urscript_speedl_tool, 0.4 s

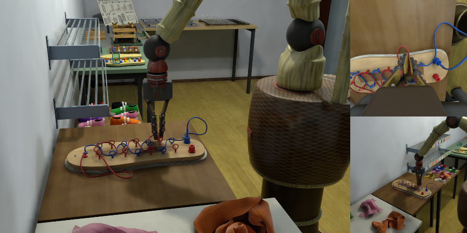R -51 499 1117, 1 100 0, 100 -1 9, 5. Camera 556, 0 37 93, 100 -1 0

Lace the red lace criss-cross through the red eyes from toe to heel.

speedl(in_tool([-0.001, 0.002, 0.000, 0.00, 0.00, 0.00]), a=5)
rq_move(208)
